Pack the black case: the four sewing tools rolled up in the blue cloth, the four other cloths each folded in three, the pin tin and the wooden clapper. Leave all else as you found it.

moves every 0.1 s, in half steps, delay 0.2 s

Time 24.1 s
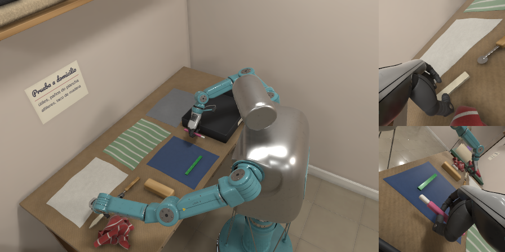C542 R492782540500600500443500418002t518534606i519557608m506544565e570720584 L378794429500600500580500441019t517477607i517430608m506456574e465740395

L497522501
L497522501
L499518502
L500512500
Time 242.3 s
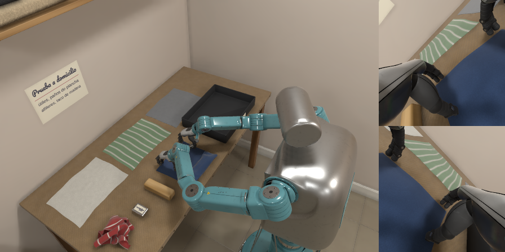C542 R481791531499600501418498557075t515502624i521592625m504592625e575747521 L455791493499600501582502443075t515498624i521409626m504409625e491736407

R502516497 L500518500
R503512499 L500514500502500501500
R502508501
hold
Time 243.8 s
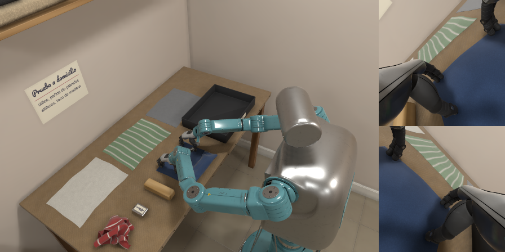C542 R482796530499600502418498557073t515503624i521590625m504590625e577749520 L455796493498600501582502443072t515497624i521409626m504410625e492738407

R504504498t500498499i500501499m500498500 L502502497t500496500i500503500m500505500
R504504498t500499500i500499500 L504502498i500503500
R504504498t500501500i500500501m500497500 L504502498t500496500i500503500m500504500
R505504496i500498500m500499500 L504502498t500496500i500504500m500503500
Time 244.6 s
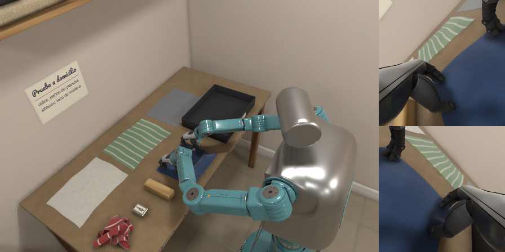C542 R484795529499600502418498557052t515515624i521580625m504583625e578750522 L457796492498600501582502443055t515489624i521417626m504419626e491739405

R504504498t500503500i500496500m500495500 L502502497t500496500i500505500m500505500
R504504498i500497500 L504502498t500496500i500505500
R505504496t500503500i500496500m500495500 L503502499i500502500m500501500
R505504496t500499500i500499500m500500501 L504502498t500492499i500504499m500502499
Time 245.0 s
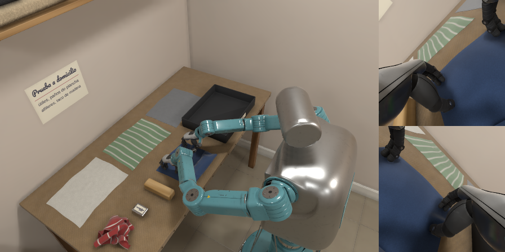C542 R485795529498600502418498557045t515518624i521577626m504580625e579750522 L458796491498600501582502443047t515484624i521422625m504422625e491739404

R504504498t500503500i500496500m500499500 Lt500497500i500505500m500505500
R504504498t500500501i500497500m500498500 L504502498t500496500
R505504496t500503501i500495500m500494500 L504502498i500504500m500504500
R505504496m500495500 L504502498t500497500i500503500m500503500
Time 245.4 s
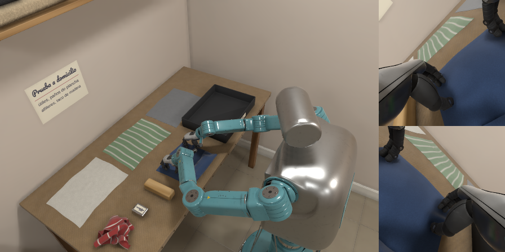C542 R486796528498600502418498557038t515522624i521573626m504576626e580751522 L459796491498600501582502443038t515480624i521427625m504426625e491740404

R505504496t500503500i500496500m500495500 L504502498t500497500i500505500m500504500
R506504499t500501500i500498500m500499500 L504502498t500497500e497494498
R506504499t501505499i500495499m500498499 L504502498t500497501i500504500m500504500
R504504498t501510498i500493498m500496499 L502502497
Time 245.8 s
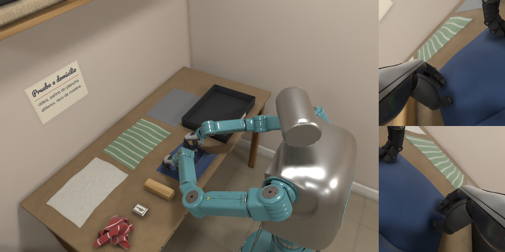C542 R487795527498600502418498557028t515526624i521568626m504570625e580751523 L460796490498600501582502443030t515476624i521431625m504431625e491740403

R504504498t501512497i500492498m500495499 L502502497t500497500
Lt500497499i500503499m500502499
Rt500507498i500496499m500497499 Lt501492498i500506499m500503499
Rt500504499i500497499 L500502500t501488497i500509498m500505499
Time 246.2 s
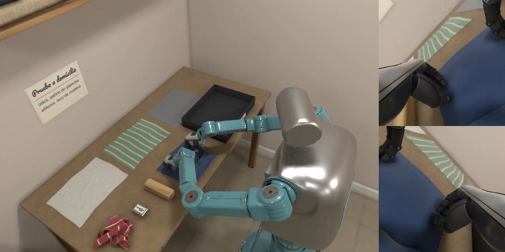C542 R488796527499600502418498557014t516534623i521561624m504566624e581752523 L461796489498600501582502443022t515472624i521435625m504435625e490739402

Rm500498500
Rt500500501i500499500
Rt500497501i500501501 Lt499508503i500492502m500496501
R499500497t499495502i500502502 Lt499510503
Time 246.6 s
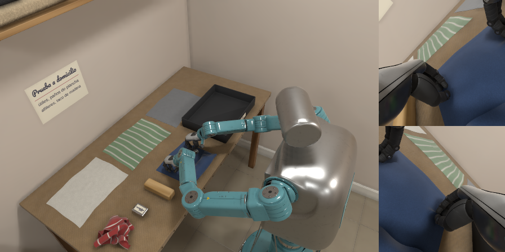C542 R488796527498600502418498557004t516541621i521557623m504563624e581752523 L461796489498600501582502443005t516462622i521444623m504440624e490739402

R499498497m500500501
Rt500496502i500502501 Lt499505501
Rt500497501 Lt499505501
Rm500499500 Li500499500
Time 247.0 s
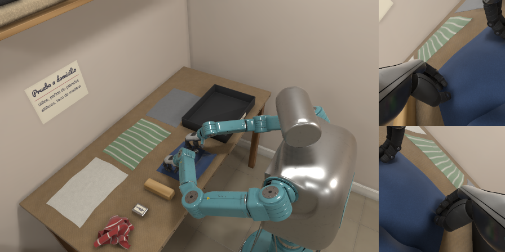C542 R488796527498600502418498557008t516537623i521558624m504563624e581752523 L461796489498600501582502443016t515468624i521437625m504436625e490739402

hold
Lt500504501
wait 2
Rt500498500
hold
R500498500 L500500500t500506500i500498500m500497500
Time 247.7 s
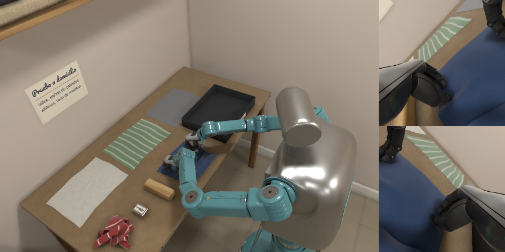C542 R488796527498600502418498557011t515535623i521560625m504562625e581752523 L461795489498600501582502443020t515471625i521436625m504436625e490739402

R500490500t500497501i500502500m500502500 L500492500
R500480500t500496501i500504500m500503500 L500482500t500507500i500497500m500497500
R500478500t500491501i500509501m500507501 L500476500t500503500i500497500m500497500
R500482500t500496500i500505500m500503500 L500480500i500496500m500497500
R500490500t500492500i500507500m500506500 Lt500501500i500495500m500495500
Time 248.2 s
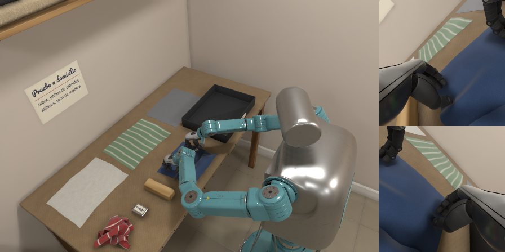C542 R488793527498600502418498557017t515531624i521563625m504564625e581751523 L461793489498600501582502443029t515477625i521433625m504433625e490738402

Rt500494500i500506500m500505500
Lm500498500
Ri500502500
hold
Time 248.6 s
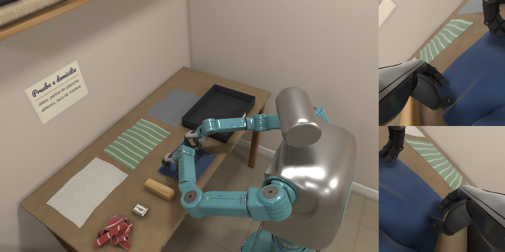C542 R488791527498600502418498557034t515523624i521571625m504571625e581751524 L461791489498600501582502443035t515478625i521428625m504428625e489737401

Rt500497500i500502500m500503500 Lt500503500i500497500m500497500
Ri500503500
R499500502 L499500502
Rt500495500i500504500m500504500 Lt501505500i500496500m500496500
R497500501t500497500i500502500m500503500 Lt501503500i500498500m500498500
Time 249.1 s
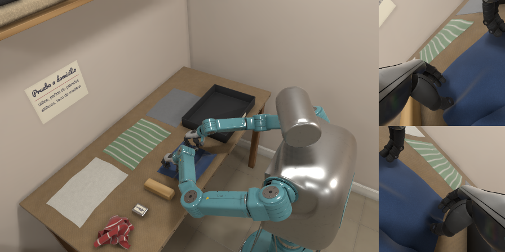C542 R488791527498600502418498557040t515519624i521575625m504575625e581751524 L461791489498600501582502443041t514481625i521425625m504425625e489737402

R497500501t500494500i500506500m500506500 L497500501t500506500i500495500m500494500
R497500501498500499500t500498500i500502500m500502500 L497500501498500499500t500502500i500498500m500498500
R498500503t500493500i500507500m500506500 Lt500507500i500494500m500494500
R498498503t500498500i500502500m500502500 L499498502t500502500i500498500m500498500
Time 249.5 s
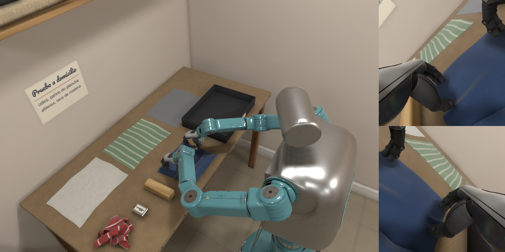C542 R487791527499600502418498557050t515514624i521579625m504580626e581750524 L460791490498600501582502443050t515486625i521421625m504420625e489737402

R496498502t500493500i500507500m500507500 L496500502t500507500i500493500m500493500
Rt500498500i500502500m500502500 Lt500502500i500498500m500498500
R497502501t500493500i500507500m500507500 L499500502t500507500i500493500m500493500
R498500503t501497500i500502500m500502500 L499500502t500503500i500497500m500498500
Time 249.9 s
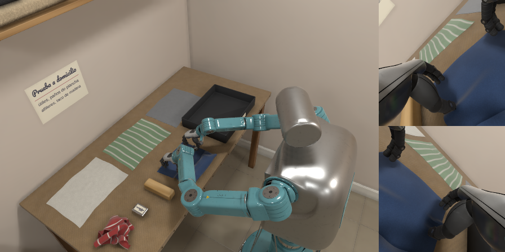C542 R487791527499600501418499557061t515509625i521585625m504585626e580750523 L460791490499600501582501443061t515491625i521415625m504415625e490737403

R498500503t501493500i500507500m500507500 L497500501t500508500i500493500m500493500
Rt500497500i500503500m500503500 L497500501t500503500i500497500m500497500
R497500501t500492500i500507500m500507500 L497500501t500508500i500493500m500492500
Rt500496500i500503500m500503500 Lt500504500i500496500m500496500
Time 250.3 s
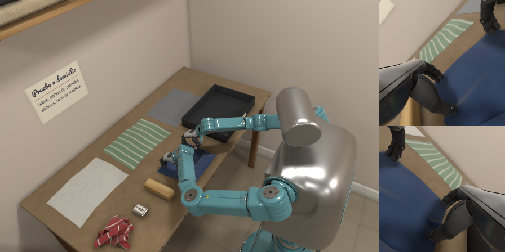C542 R486791528499600501418499557073t515503625i521591626m504591626e579750523 L459791490499600501582501443073t515497625i521409626m504409625e490737403

R499500502498500499500t500493500i500507500m500507500 L499500502499500497500t500507500i500493500m500493500
R499502502t500497500i500504500m500504500 L499500502t500504500i500496500m500496500
Rt500493499i500506499m500507499 Lt500506499i500494499m500493500
R497500501t500496500i500503500m500504500 L499500502m500496500
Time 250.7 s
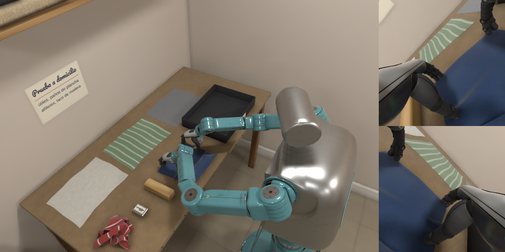C542 R486791528499600500418499557087t515496625i522598626m504597626e579749523 L459791490500600500582500443088t515505625i521401626m504402625e490737403

Rt500494499i500506499m500507500 Lt501506499i500494499m500494500
hold
hold
Lt500501500
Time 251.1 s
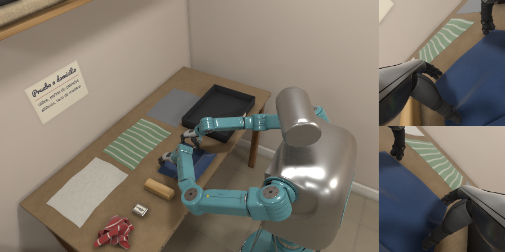C542 R485791528499600500418499557096t515489623i522605625m504605626e579749523 L459791491500600500582500443096t515511623i522395624m504395626e490737404

hold
hold
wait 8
R500504500 L498504499
R500508500 L498510499
